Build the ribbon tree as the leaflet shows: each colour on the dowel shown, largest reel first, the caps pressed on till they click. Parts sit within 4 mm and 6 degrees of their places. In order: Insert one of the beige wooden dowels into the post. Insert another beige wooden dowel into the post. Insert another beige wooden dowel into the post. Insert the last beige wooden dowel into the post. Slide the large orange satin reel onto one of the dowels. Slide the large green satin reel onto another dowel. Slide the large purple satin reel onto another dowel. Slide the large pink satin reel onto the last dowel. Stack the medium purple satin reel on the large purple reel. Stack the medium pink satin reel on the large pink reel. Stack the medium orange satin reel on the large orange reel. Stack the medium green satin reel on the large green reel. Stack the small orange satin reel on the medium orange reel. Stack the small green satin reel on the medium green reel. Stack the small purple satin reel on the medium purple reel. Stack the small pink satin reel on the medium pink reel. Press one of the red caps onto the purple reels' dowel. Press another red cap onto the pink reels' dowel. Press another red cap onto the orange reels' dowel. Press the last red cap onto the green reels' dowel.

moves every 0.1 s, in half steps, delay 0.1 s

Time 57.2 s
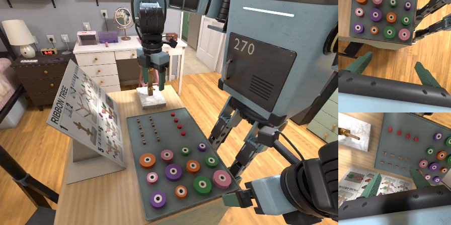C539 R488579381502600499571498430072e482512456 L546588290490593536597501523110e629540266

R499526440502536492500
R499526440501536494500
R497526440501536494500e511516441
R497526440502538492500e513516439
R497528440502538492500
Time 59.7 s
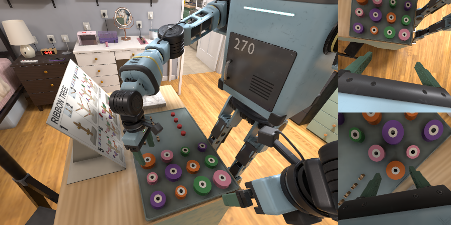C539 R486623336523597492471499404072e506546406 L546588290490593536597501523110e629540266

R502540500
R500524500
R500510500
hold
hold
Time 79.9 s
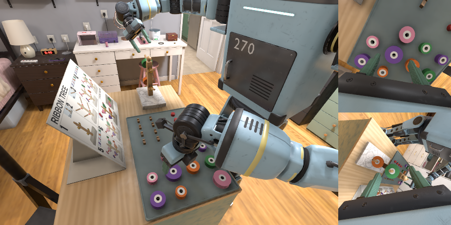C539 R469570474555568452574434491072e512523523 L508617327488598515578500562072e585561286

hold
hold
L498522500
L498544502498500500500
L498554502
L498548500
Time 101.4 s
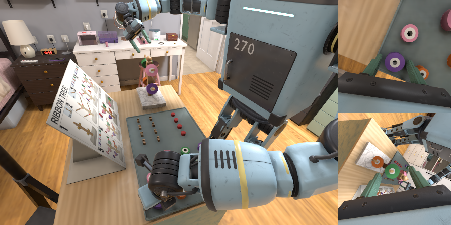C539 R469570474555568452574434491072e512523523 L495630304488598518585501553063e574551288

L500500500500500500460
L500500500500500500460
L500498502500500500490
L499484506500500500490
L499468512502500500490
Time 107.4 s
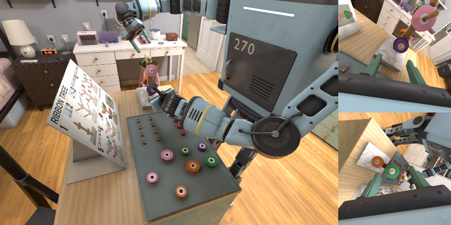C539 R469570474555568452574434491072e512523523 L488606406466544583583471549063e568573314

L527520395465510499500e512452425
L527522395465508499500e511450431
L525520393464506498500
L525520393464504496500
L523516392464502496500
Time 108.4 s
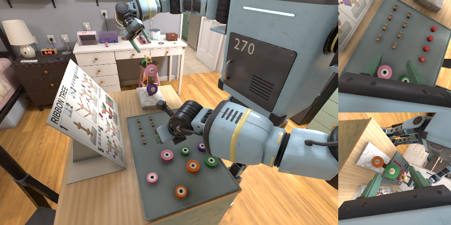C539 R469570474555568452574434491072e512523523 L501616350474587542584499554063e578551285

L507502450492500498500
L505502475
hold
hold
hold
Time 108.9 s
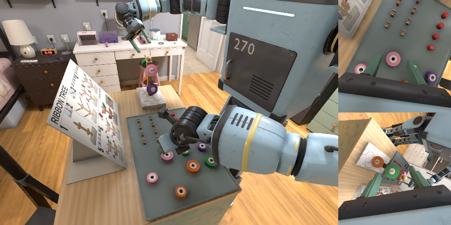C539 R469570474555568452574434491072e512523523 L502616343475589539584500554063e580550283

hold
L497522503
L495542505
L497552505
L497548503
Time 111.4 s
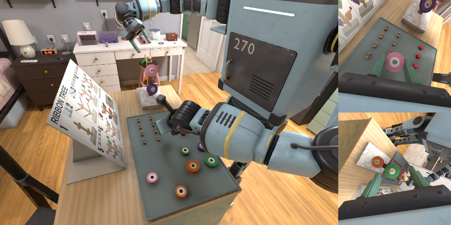C539 R469570474555568452574434491072e512523523 L496609373465567566583490554045e576560291

L487458569534500513500
L486456566534500513500
L487458563534500513500
L489460561534500515500
L491460559532500515500
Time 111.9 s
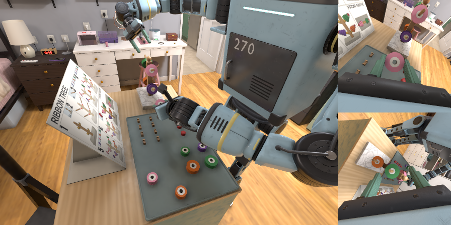C539 R469570474555568452574434491072e512523523 L493598390459538583585484550045e578571299

L492460558532502515500
L492462556534502515500
L493462554534502513500
L493462554530504513500
L495462552526504512500
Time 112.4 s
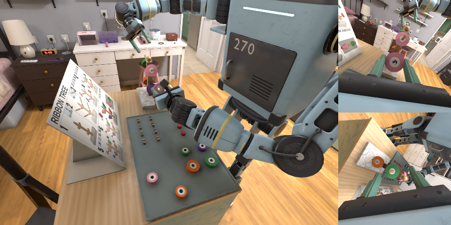C539 R469570474555568452574434491072e512523523 L490587405458507591589481542045e580585316

L497470544519502508500
L497478534509500504500
L498488518
hold
hold
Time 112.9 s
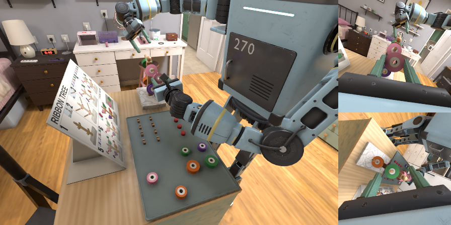C539 R469570474555568452574434491072e512523523 L490582413459497591590481540045e579587323

hold
L492488510
L486474519
L482468525
L483470523500502502500
L488480520
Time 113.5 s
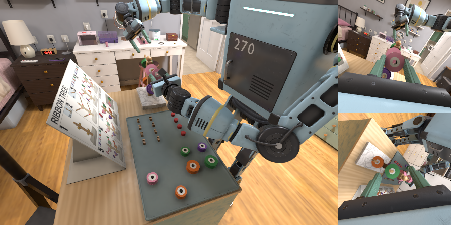C539 R469570474555568452574434491072e512523523 L487577417459497591590481540045e574584325

L491492514500500500500
L493502513
L496504511
L497506512
L497506512
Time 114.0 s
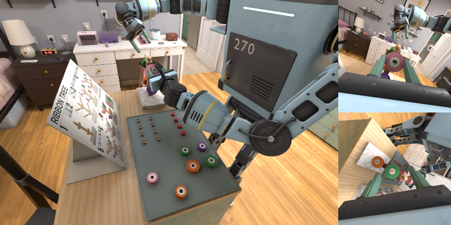C539 R469570474555568452574434491072e512523523 L485576420460497591590481539045e572584329

hold
hold
hold
L495508515
L489516532
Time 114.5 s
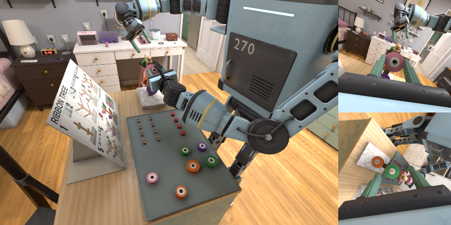C539 R469570474555568452574434491072e512523523 L485576422459497591590481539045e572584331

L487520542
L488518538
L491514525
L495508513500500500518
hold
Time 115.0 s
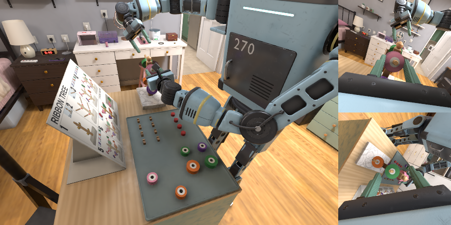C539 R469570474555568452574434491072e512523523 L482581431460497591590481539045e570584340

hold
hold
R499500496 L501500496
R500498473502502500500 L511502476e506500471
R498496442504504501500 L523502450498502500500e518506445
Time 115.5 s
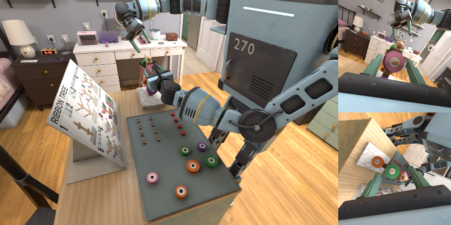C539 R469570473555568452574434491072e511523523 L482581430460497591590481539063e570584338

R500496414508508502500 L535504422496506501500e530508427
R502500396514514503491 L547506406495510503500e539506416
R505502391518520504500 L548502400491512504500e539496412
R509508390522526505500 L550502400487514503500e539490414
R511512392523528505500 L550502400485514503500e539482416
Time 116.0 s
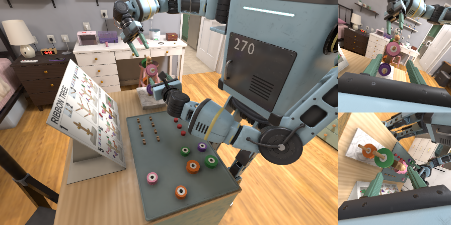C539 R470570448547575454573437474063e506522517 L493582408466502594593486534063e580584316

R515516393522526505500 L551504398485512503500e540476417
R521520394522526505500 L549504398481510502500e542472419
R525524395522528503500 L549506398479510502500e543468423
R528524398520528502500 L549504398477510501500
R532528400520528502500e459488434 L549504398475508501500
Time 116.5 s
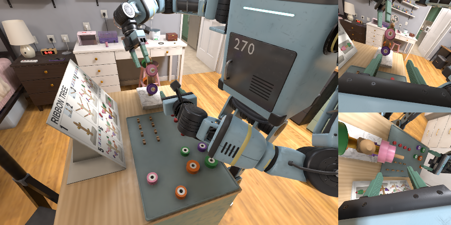C539 R475575419534585460565448444063e496521505 L506583380475518595596493527063e591576294

R537532404520528500500e459488426 L549506398474506498500
R539532404520526500500e459492415 L549504396472506498500
R543538407519526498500e463496408 L549506396470506498500
R543538407519528498500 L547504396468504497500
R546538410519528498500 L547504396466502497500
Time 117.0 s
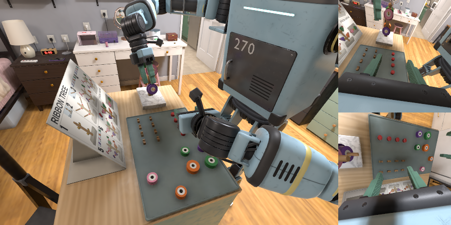C539 R486585393526592470548461421063e485519481 L519585353480543588597499523063e605563278

R550542412519526496500 L547506394464502494500
R551542415519526496500e488506387 L547506396462502494500
R553542415519526496500e494506384 L546506399460502494500
R555544416518526494500e504512384 L545506403461500492500
R557546418518526494500 L543506405463498490500
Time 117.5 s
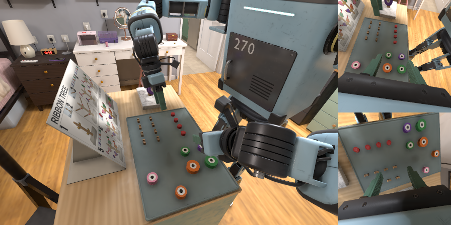C539 R500596369524595481525475406063e482522450 L532587325483571568597502522063e618549269

R557542418518524494500 L540502408463500490500
R558546420518524492500 L542506411463500490500
R560546419518524492500 L540504408467498491500
R560544419518522492500e551536394 L540502410475498493500
R560542423514518493500e556536404 L534500428484500497500
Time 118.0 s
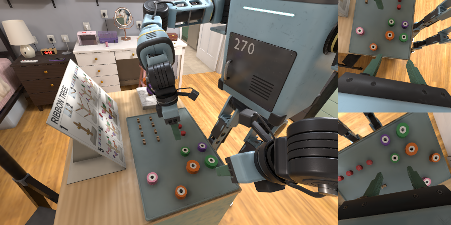C539 R516608347529595493501492400063e492531420 L543588300489590541597501524063e627540266

R554540428510512494500e558538418 L525500450492500498500
R543532444505506497500e550532439 L511500476
R527520461e537520461 L502500492
R512512480500502500500e518510481
L500500502
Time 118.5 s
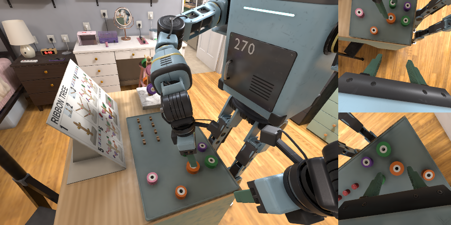C539 R527617332532595497493499400063e504538405 L547588290490592537597502524063e630538266

hold
hold
hold
hold
R502522500
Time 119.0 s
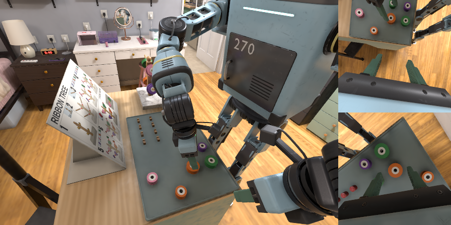C539 R527617331532595497493499400063e503538405 L547588290490593537597501524063e630538266

R504542501
R506554499
R502550498
R502538500
R500524500
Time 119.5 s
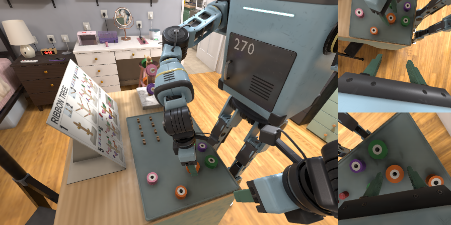C539 R528629331532595497493499400063e508546404 L547588290490592537597501524063e630538266

hold
hold
R500500500
R500500500500500500460
R500500500500500500460
R500500500500500500460
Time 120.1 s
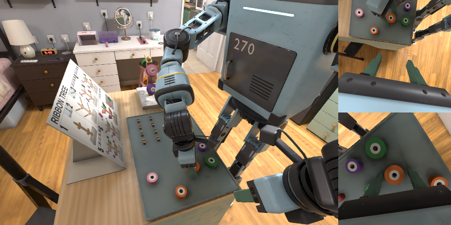C539 R528630331532595497493499400049e508547404 L547588290490592537597501524063e630538266

R500500500500500500490
R500490502500500500490
R499474504500500500490
R490460516e471466518
R475456540e453458539
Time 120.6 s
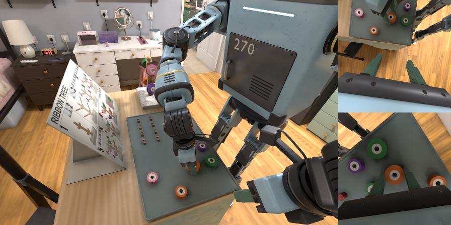C539 R528627332532595497493499400046e505543406 L547588290490592537597501524063e630538266

R460456563498498498500e439460563
R449460577e436466580
R442462582495496493500e441472592
R441466583490492490500e447482603
R439468583485490486500e456490611
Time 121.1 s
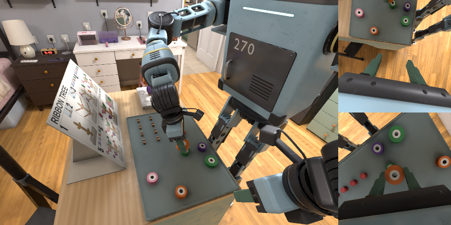C539 R515616350535594494495495400046e489534428 L547588290490592537597501524063e630538266

R439474585483490486500e465500613
R437476583481490486500e476502613
R437478583480492488500
R437480583478492489500
R439482583477492491500
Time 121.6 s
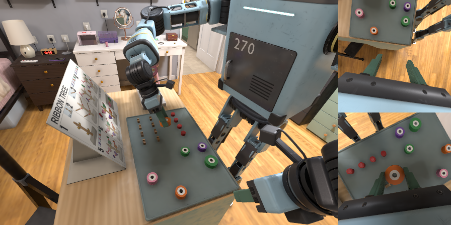C539 R498608373546587481502477403046e483535458 L547588290490592537597501524063e630538266

R439484585477492491500
R439486585475494493500e510504586
R441488585475494493500
R443488586475494495500
R444490588474494496500
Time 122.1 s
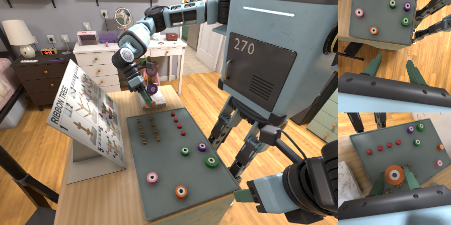C539 R482604396553577465506455411046e487537482 L547588290490592537597501524063e630538266

R446490591474494498500
R449492593472494498500
R453494594471494500500e521502545
R457496595471494502500e518502539
R461494596469492503500e519506535
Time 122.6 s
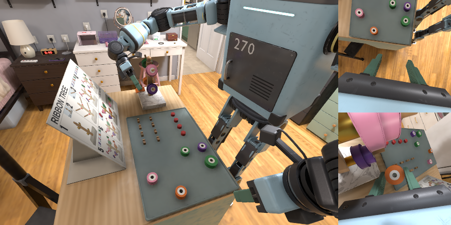C539 R468602421556565449510434426046e493539496 L547588291490592537597502524063e630538266

R468496600469492503500e518510529
R472494602468494505500e517510524
R478496604468494507500e514510519
R486500603470492508500
R492498603472492508500
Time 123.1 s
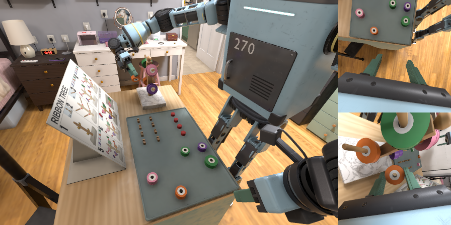C539 R460601449557551435518416449046e497542502 L547588291490592537597501524063e630538266

R501496598478494508500
R507498581487496503500
R510498559494498501500
R507500534
R503502515
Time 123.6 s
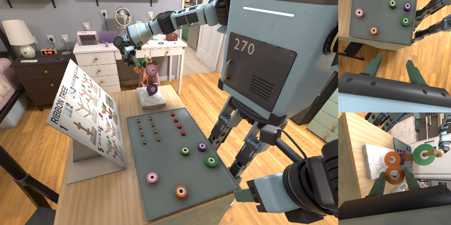C539 R461600471557543430523410463046e499545504 L547588291490593537597501524063e630538266

hold
hold
hold
R514502501
R530506502
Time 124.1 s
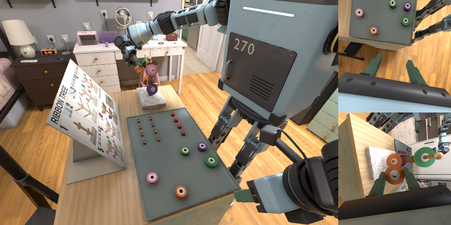C539 R462601471558544431523410463046e500544506 L547588290490592537597501524063e630538266

R536508504
R534508503
R523506499500498500500
R514506493
R508506490
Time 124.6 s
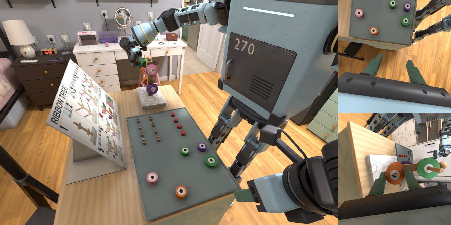C539 R469603471558544431523410463046e505542513 L547588290490592537597501524063e630538266

R504506489
R504506489
R504506491
hold
R500500498
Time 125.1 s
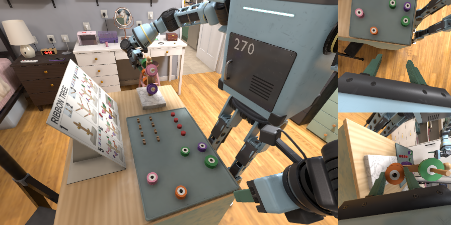C539 R470604469558544431523410463046e505542513 L547588290490592537597501524063e630538266

hold
hold
R505508485
R511516468
R513520460e497502495
R512518462e497500495
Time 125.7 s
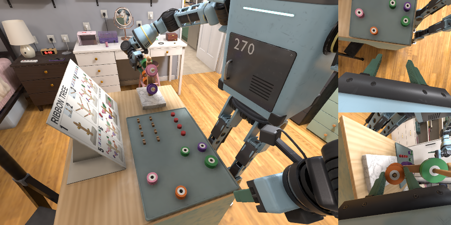C539 R472606464558544431523410463046e505543513 L547588290490592537597501524063e630538266

R508514473
R505508487500500500518
hold
hold
hold
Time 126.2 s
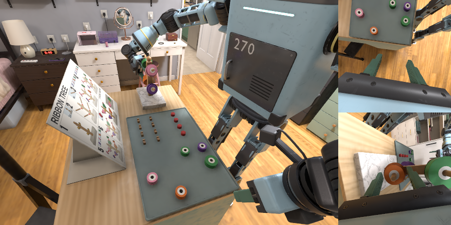C539 R473609459558544431524410463064e505543512 L547588290490592537597501524063e630538266

R499500504
R489488520
R478474536
R461464541
R447460529502500500500
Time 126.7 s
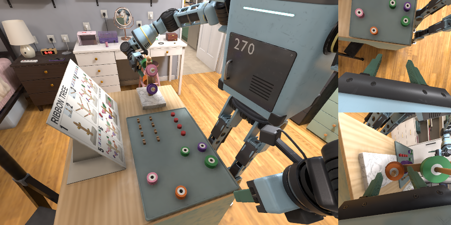C539 R469604466558544431524410463064e504542511 L547588291490592537597501524063e630538266

R441464498506500501500
R444472465512498501500
R457484432520498502500
R472494410528500504500e474480468
R492502402532500505500e480476477
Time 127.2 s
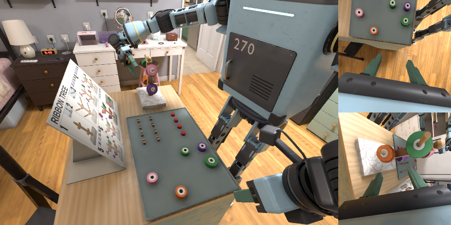C539 R456598455558554439525417450064e496541501 L547588290490593537597501524063e630538266

R509506402532500505500e485480484
R525512403530500504500
R533512405529502506500
R540512408529502508500
R548514412527502508500
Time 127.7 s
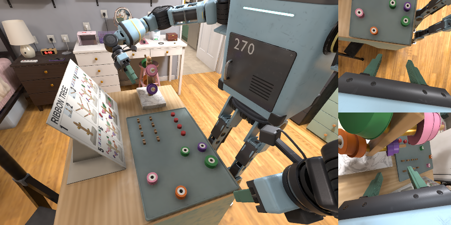C539 R463601428554573457529436429064e492537496 L547588290490593537597501524063e630538266

R552514413525502507500e484490470
R557514416525504505500e481490463
R560514419523506507500e483492457
R562514421523506507500e482496451
R564512422521506507500e481496445
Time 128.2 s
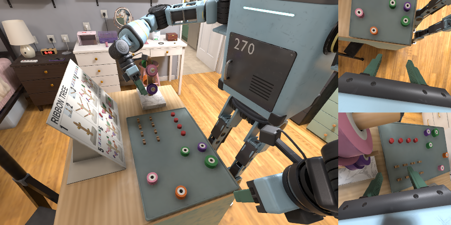C539 R478604406547584473529456415064e488535485 L547587290490593537597502524063e630538266

R567516425521506507500
R567512425521506509500
R567514425519508508500
R571516427517508508500
R571514427517510508500e494496415
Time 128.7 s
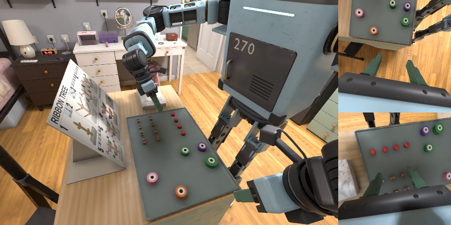C539 R497608385540591486526474407064e483536466 L547588290490593537597501524063e630538266

R571512427515510507500e497494407
R571512425515510507500
R573514428513512507500
R575512428513514507500
R575512428511514506500
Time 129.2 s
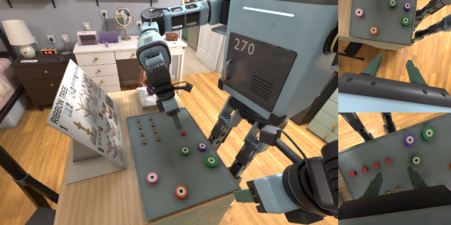C539 R517612365533594495517489402064e485536440 L547588290490593537597501524063e630538266

R575514428511514506500e533504403
R573514428509514506500e539502404
R573512426507514506500
R570514429505512503500
R563510434503508503500
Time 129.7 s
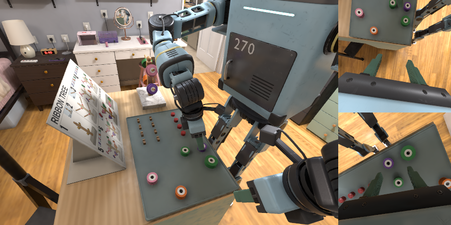C539 R537616346529596500505498400064e497539415 L547588290490593537597501524063e630538266

R548508447
R535506462 L500500500
R516504481
hold
hold
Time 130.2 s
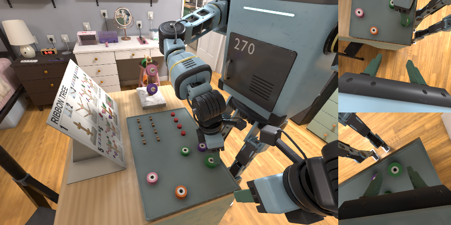C539 R545617337528596500503499400064e504541406 L547588290490593537597501524063e630538266

hold
hold
R502520500e505506497
R504542501e509518496
R506554501e513528497
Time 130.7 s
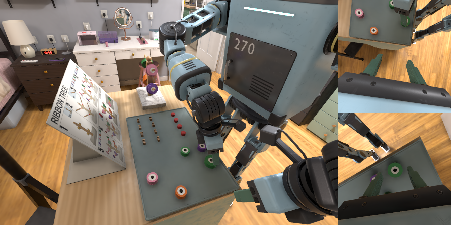C539 R545621337528596500503499400064e505543406 L547588290490592537597501524063e630538266

R502552500
R500538500
R500524500
R502510500
R500502500
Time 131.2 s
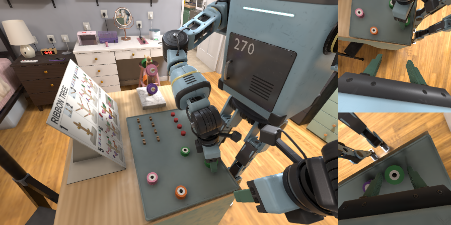C539 R546630337528596500503499400064e507549405 L547588290490593537597501524063e630538266

hold
R498500500500502500460
R500500500500502500460
R500500500500500500460
R500500500500500500460
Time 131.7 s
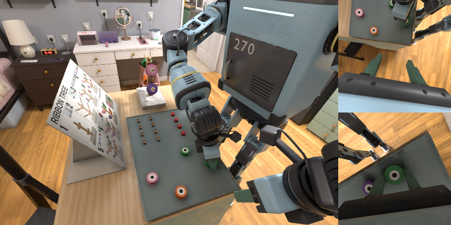C539 R546630337528596500502499400045e507549406 L547588290490592537597501524063e630538266

R500498500500500500490
R500482502500500500490
R492466507500500500490
R473458523
R452458541
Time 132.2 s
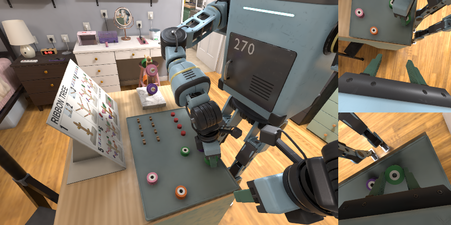C539 R543624340528596499502499400045e503545408 L547588290490592537597501524063e630538266

R435456556e444460560
R427456562498498500500e444458570
R423454563492496498500e445464586
R425456564486496497500e447472601
R425458562477494495500e454480617
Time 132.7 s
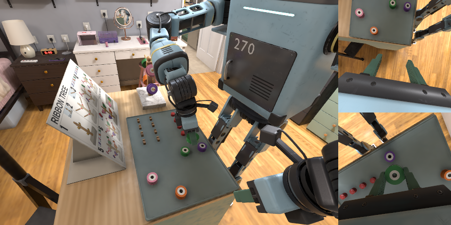C539 R524612356529596494504492400045e488535430 L547588290490592537597501524063e630538266

R426458560469490493500e464488629
R425456562467488493500e475494634
R429458562467490493500e488498632
R429458562467490493500e499500629
R429458564466490495500e509502621
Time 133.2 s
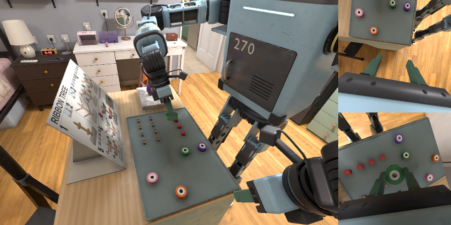C539 R504600372535588468512462408045e483533465 L547588290490592537597502524063e630538266

R430462569468490495500e519506612
R431460571468492495500e525506602
R433460572470492496500e528504590
R435464574470490496500e528504578
R436464576472490498500
